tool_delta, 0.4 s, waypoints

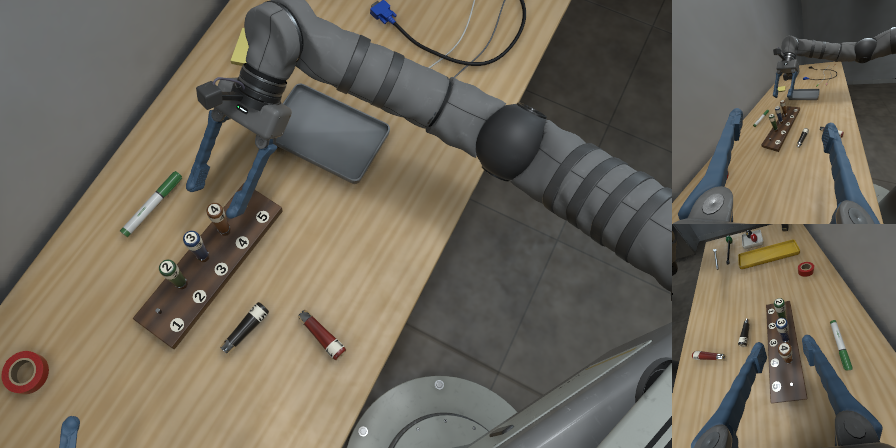R -189 822 372, -43 66 -62, -82 0 57, 58. L -226 698 23, 14 25 96, 92 34 -22, 124. Camera 958, -2 93 37, 100 2 0

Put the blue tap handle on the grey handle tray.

R500499580 L500500500
